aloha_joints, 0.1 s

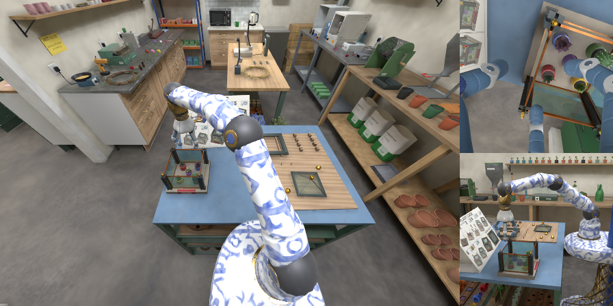R joints -23 47 29 56 -23 79 -120, 547 346 1087, 5 0 -100, -97 23 -5, 69, tips 0 -43 146, 37 21 146, -36 21 147. Torso joints 583. Base. Head 0 49. Camera 18 152 1605, 66 0 -75, 0 -100 0
[-0.395, 0.812, 0.498, 0.978, -0.395, 1.386, -2.092, 0.48, 0.000, -0.043, 0.146, 0.037, 0.021, 0.146, -0.036, 0.021, 0.147, 0.583, 0.000, 0.000, 0.000, 0.000, 0.849]

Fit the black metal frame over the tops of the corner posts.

[-0.341, 0.759, 0.453, 1.004, -0.340, 1.405, -1.899, 0.48, 0.000, -0.043, 0.146, 0.037, 0.021, 0.146, -0.037, 0.021, 0.147, 0.583, 0.000, 0.000, 0.000, -0.002, 0.849]
